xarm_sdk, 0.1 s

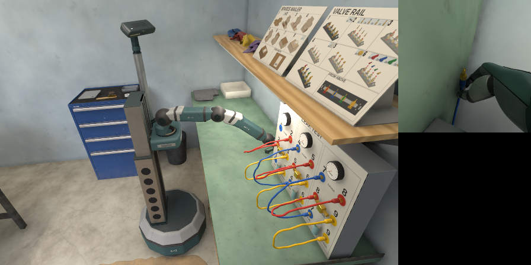R 877 -221 13, 45 -67 -59, 83 55 0, 0, tips 16 41 125, 17 59 126, 6 44 66. Base. Camera 190 -1246 909, 6 85 -52, 99 -10 -6
arm.set_servo_cartesian([876.8, -221.4, 12.8, 179.6, 53.9, 123.1])
arm.set_gripper_position(0)
arm.move_thumb(15.6, 40.9, 124.6)
arm.move_index(16.5, 59.3, 126.2)
arm.move_middle(6.4, 43.9, 66.3)
base.move(0.0, 0.0, 0.0)

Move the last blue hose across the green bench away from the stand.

arm.set_servo_cartesian([873.8, -190.0, 18.7, 179.6, 53.9, 125.1])
arm.move_thumb(16.6, 57.9, 117.6)
arm.move_index(18.5, 41.3, 119.2)
arm.move_middle(6.4, 43.9, 63.2)
base.move(0.2, -0.1, 0.0)
